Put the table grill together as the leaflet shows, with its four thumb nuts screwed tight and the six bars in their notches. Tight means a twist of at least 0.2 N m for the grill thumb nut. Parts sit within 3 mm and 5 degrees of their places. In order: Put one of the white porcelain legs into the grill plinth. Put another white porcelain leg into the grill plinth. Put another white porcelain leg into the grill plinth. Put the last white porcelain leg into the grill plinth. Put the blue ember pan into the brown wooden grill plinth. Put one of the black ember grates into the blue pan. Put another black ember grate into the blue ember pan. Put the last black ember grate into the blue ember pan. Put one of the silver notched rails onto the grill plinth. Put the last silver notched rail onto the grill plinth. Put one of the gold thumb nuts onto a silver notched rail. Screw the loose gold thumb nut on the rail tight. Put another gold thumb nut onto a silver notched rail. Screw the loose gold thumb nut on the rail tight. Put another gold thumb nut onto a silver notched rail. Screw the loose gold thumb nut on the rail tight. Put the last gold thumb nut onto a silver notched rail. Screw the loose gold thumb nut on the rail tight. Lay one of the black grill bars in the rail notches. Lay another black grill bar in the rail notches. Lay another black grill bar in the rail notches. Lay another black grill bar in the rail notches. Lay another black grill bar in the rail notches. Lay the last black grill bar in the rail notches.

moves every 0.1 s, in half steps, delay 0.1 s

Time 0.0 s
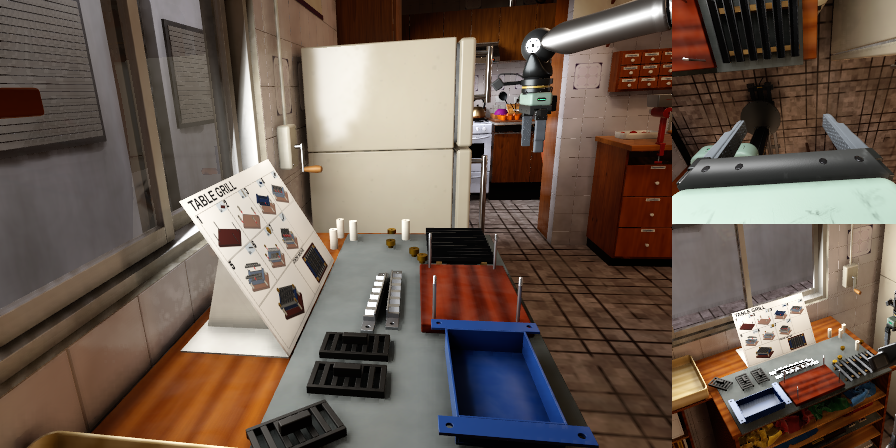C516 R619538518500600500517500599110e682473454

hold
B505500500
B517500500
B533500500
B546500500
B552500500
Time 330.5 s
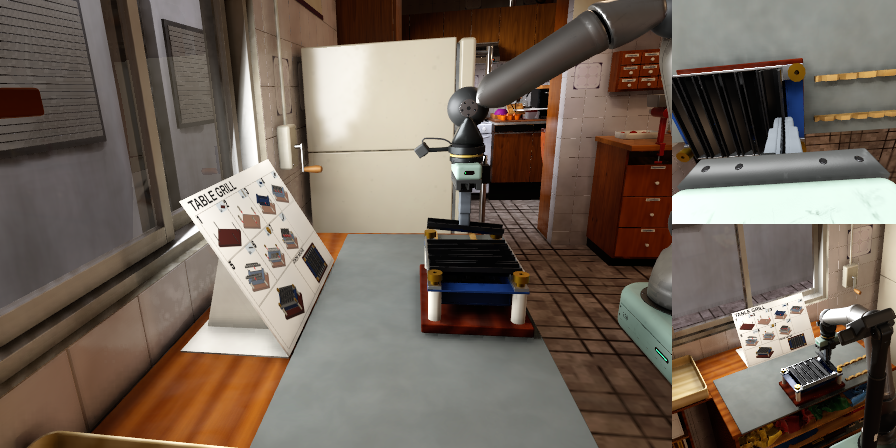C516 R563567464500600499517501599003e644472445

R504464519
R510484545
R515506571500498500500
R518524586
R518540584
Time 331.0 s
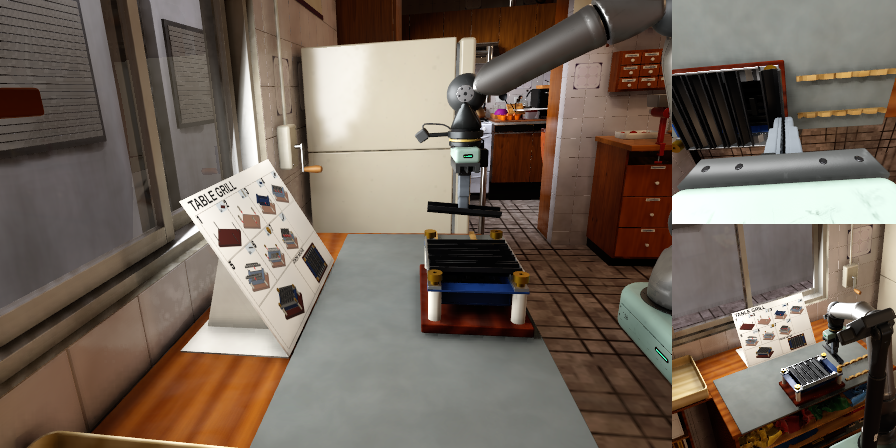C516 R566562476500600499516501599003e645472446

R515564563
R508584539
R502590517
R501586504
R500564498
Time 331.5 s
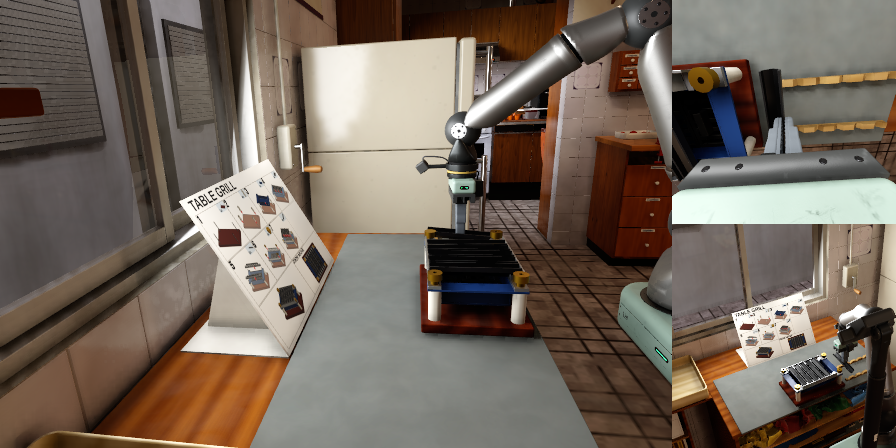C516 R568583489500600499516501599003e637475453

R500542498
R500528500
R500524500
R500520500
R500518500
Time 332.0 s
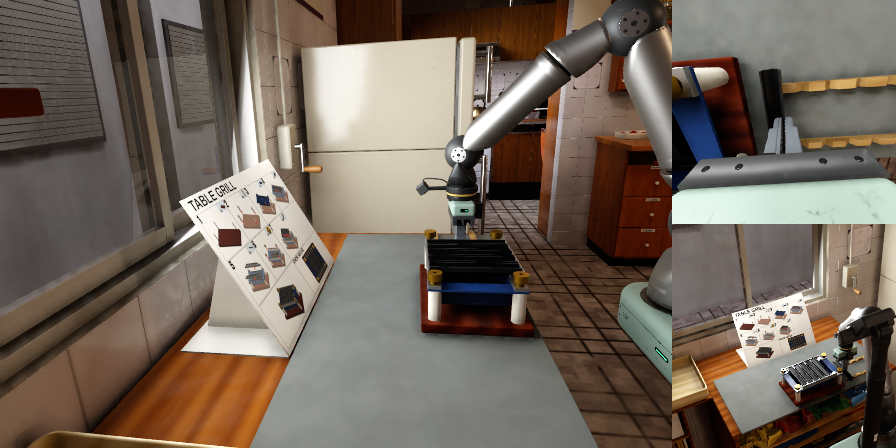C516 R568594488500600499516501599003e631478456

hold
hold
R502502502
hold
R502502502500498500514
R502502502500498500506
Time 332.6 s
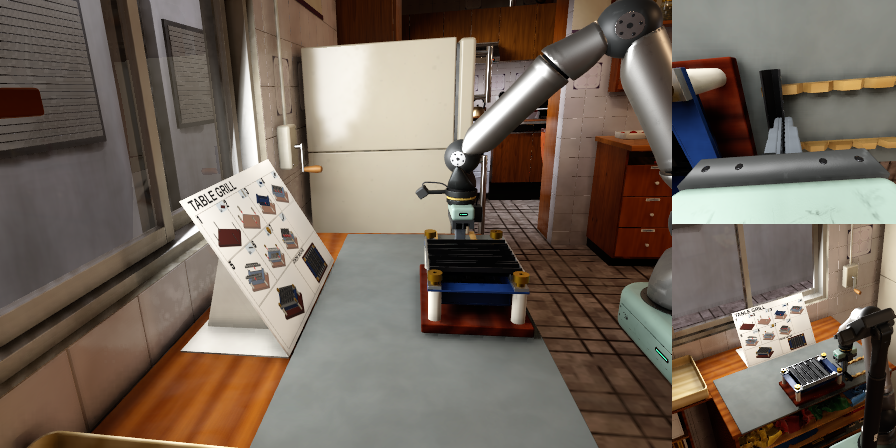C516 R568595488500600498516502599003e629479456

hold
R502502502
hold
hold
R500498500
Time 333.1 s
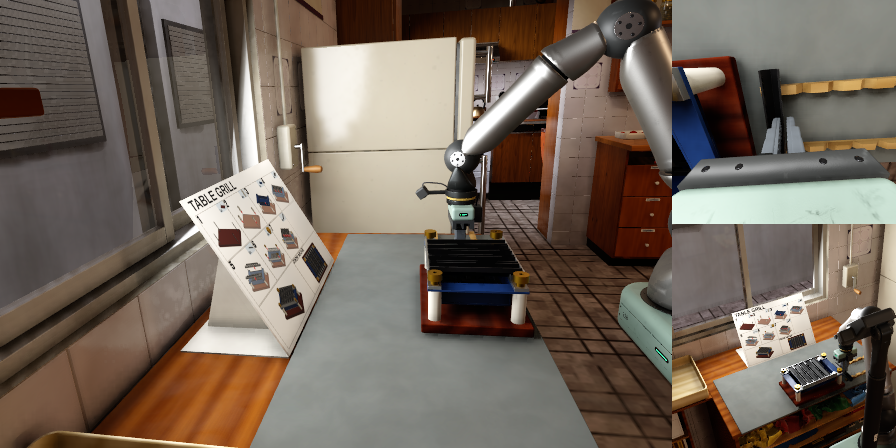C516 R568596489500600498516502599008e629479457

R500484500
R500468500502500500500
R502462500
R504468501502500500500
R502480500
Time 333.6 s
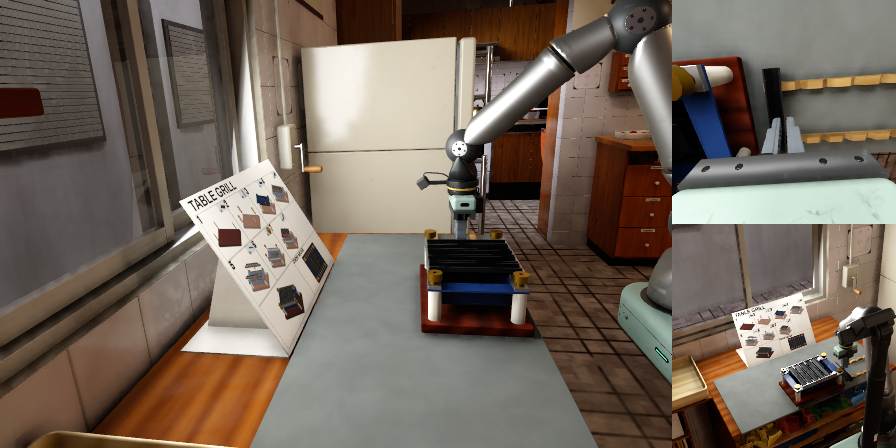C516 R569589489500600499516501599007e633477455

hold
R500500500
hold
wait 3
R498518498500502498500
R497534497
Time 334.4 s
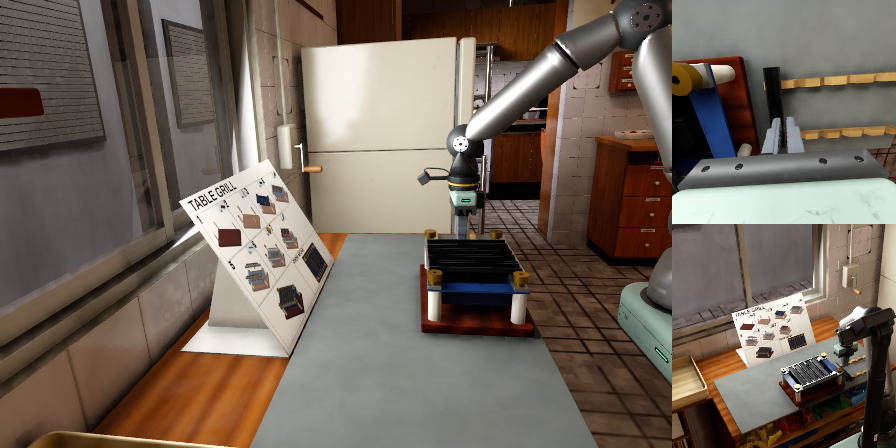C516 R569587489499600500516500599007e634476454

R496536499500502500500
R500528500
R500518500
hold
hold
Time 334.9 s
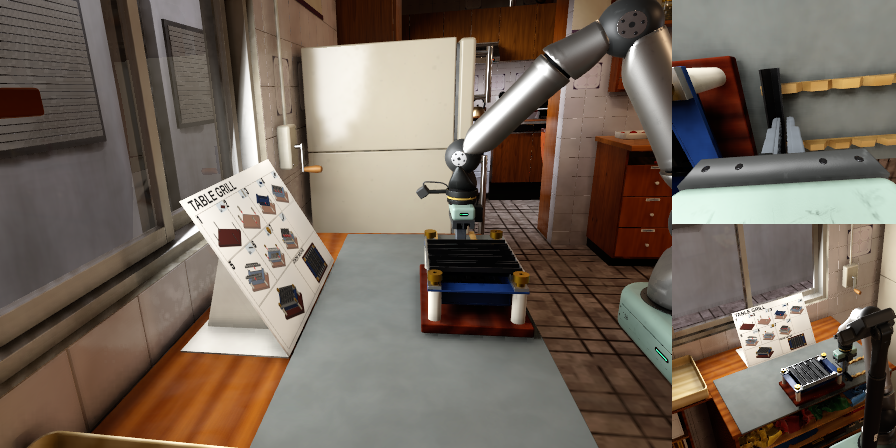C516 R569595488500600500517500599007e630478456

hold
R500500500500500500492
hold
hold
hold
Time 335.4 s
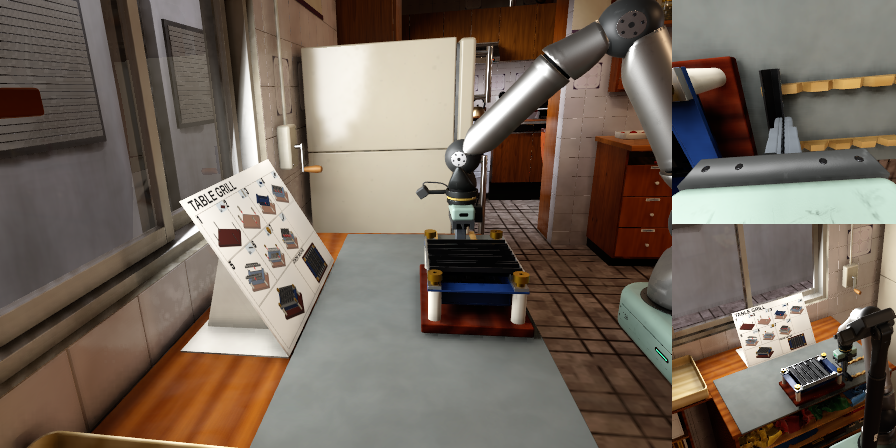C516 R568595488500600500517500599002e630478456

R500490500
R500474500
R500452500
R500432500
R500428500
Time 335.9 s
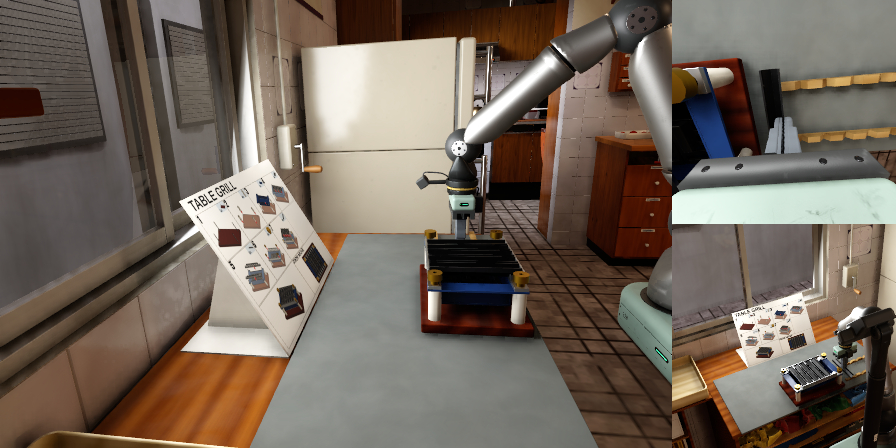C516 R568587488500600500517500599001e633477454

R500436500
R500458500
R500482500
hold
hold
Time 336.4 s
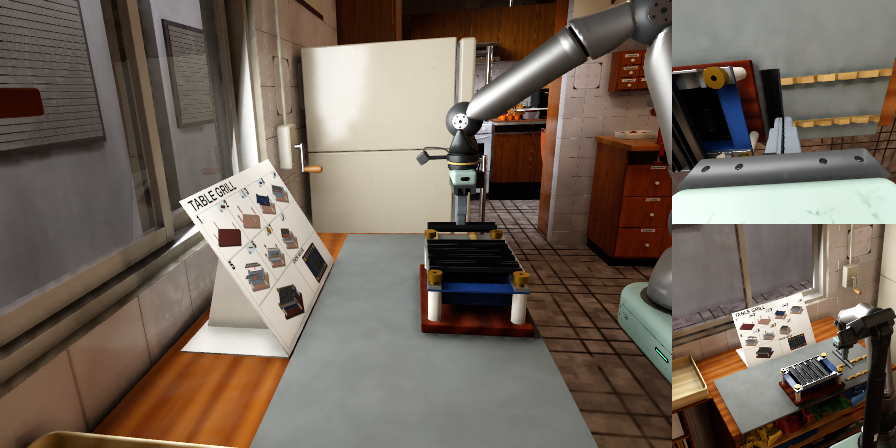C516 R568576488500600500517500599001e639474451

R500480498
R499460494
R497444479
R491442457
R485458431
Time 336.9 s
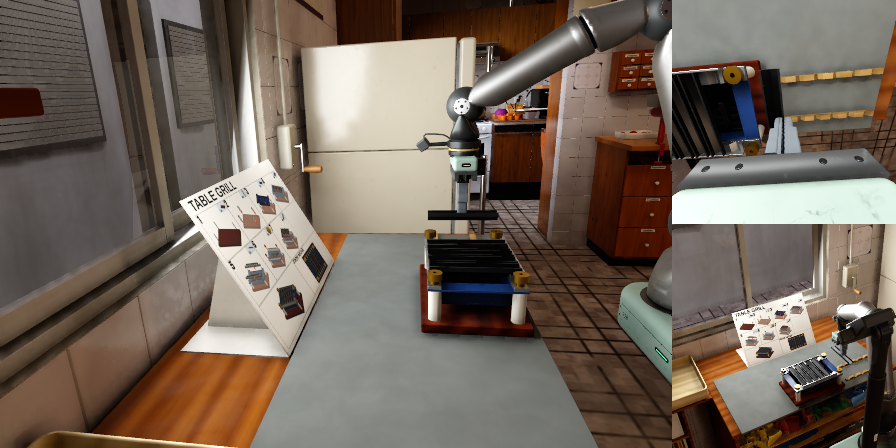C516 R568566485500600500517500599001e642473449

R482484414
R484504416
R487518431
R492528461
R498532483
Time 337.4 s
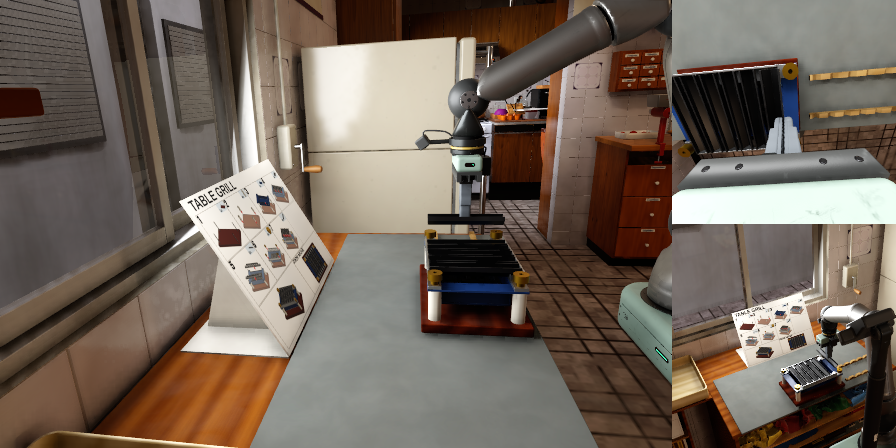C516 R564565465500600500517500599001e645472444

R499522496
hold
hold
hold
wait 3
R500506500
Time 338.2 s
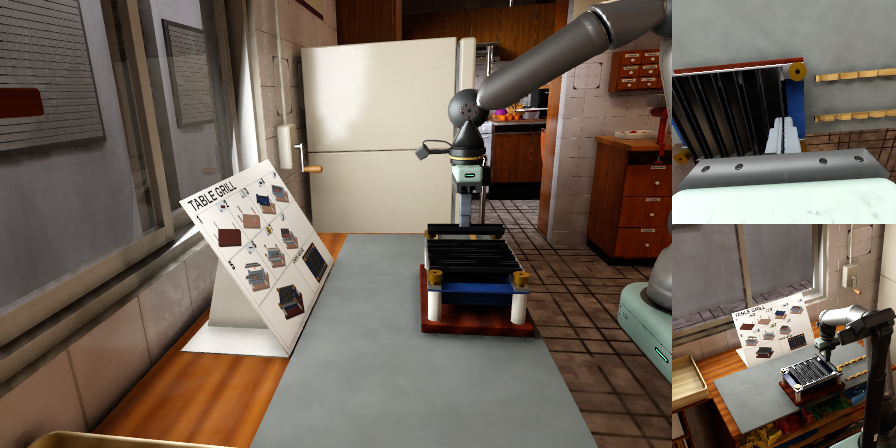C516 R564569464500600500517500599001e643472445

R500514502
R500518502
R500518502
R500518500
R500516500
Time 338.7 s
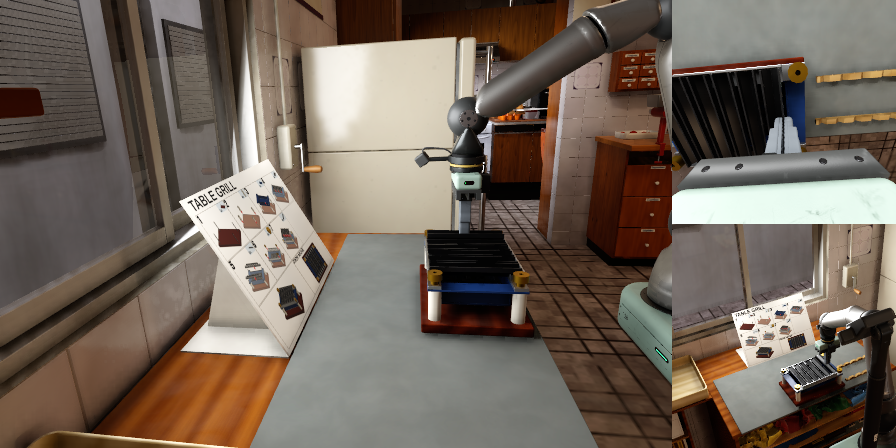C516 R563573464500600500517500599001e642473445

R500510500
hold
hold
R502502500500500500514
R502502500500500500508
hold
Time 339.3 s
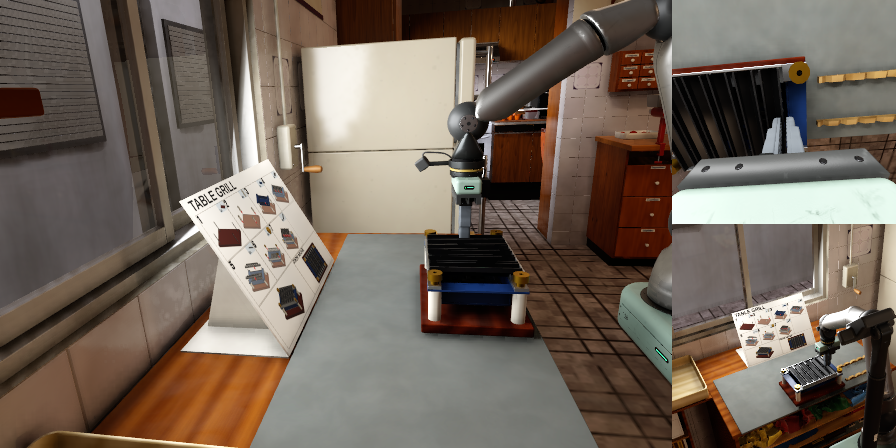C516 R564575464500600499517501599015e641473445

hold
R500494500
R500484500
R500478500
R498478500
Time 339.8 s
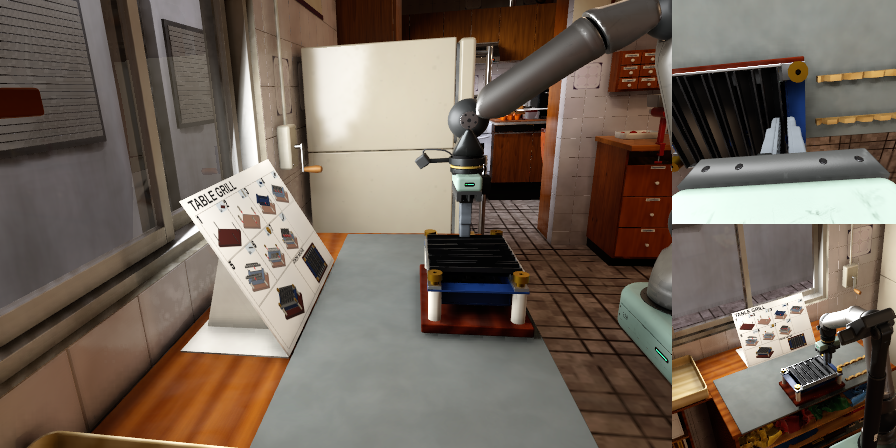C516 R564573464500600500517500599009e642473445

R498484500
R500492500
hold
hold
R500484500500500500540
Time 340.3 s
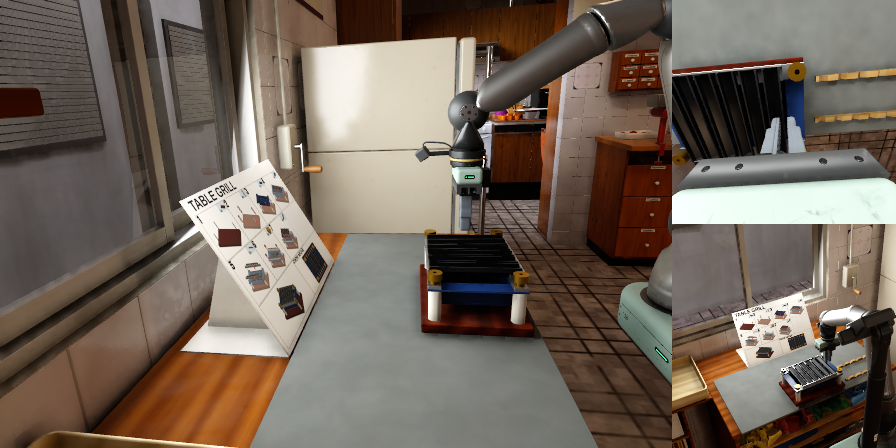C516 R564570464500600500517500599009e643472445

R500462500500500500540
R500440500500500500540
R500428500500500500512
R500438500
R500458500
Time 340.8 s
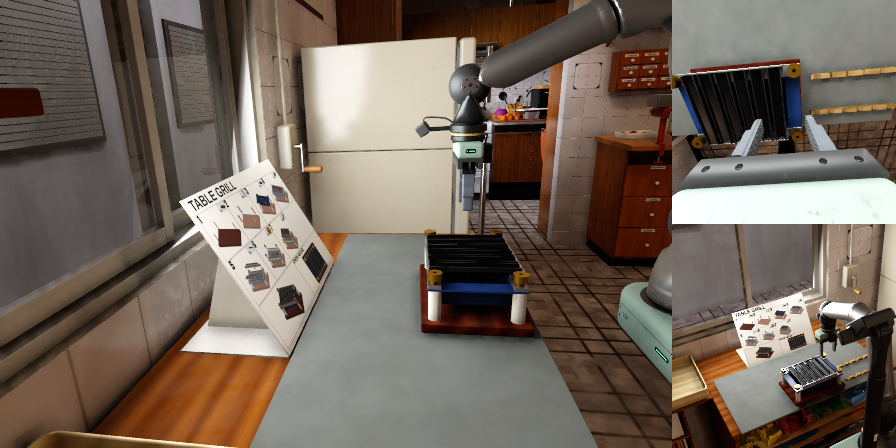C516 R564556464499600500517500599060e647471444

R500480500
hold
hold
R500500500
hold
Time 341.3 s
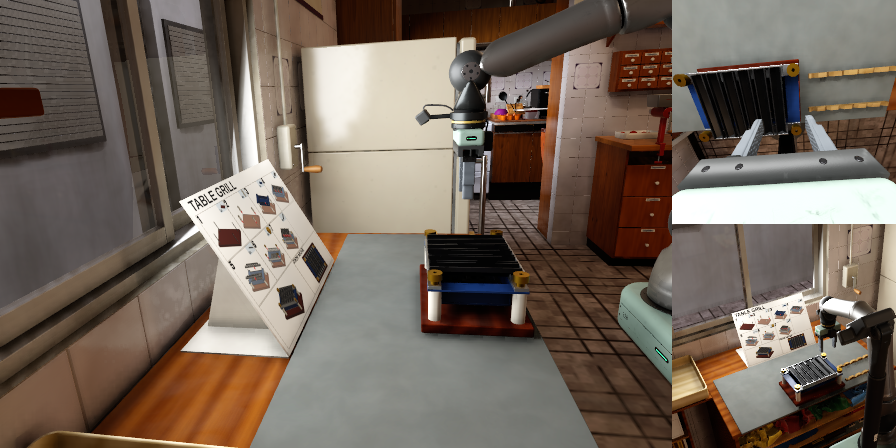C516 R564552464500600500517500599060e649471443

hold
hold
hold
hold
hold
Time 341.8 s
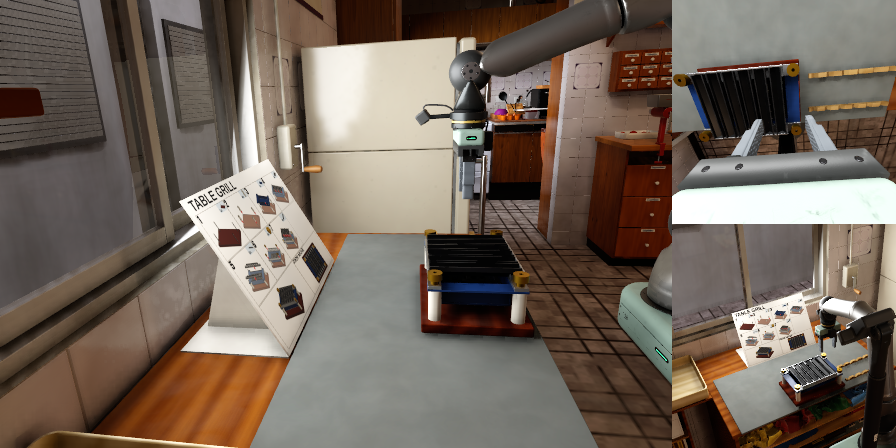C516 R564552464500600500517500599060e649471443

done
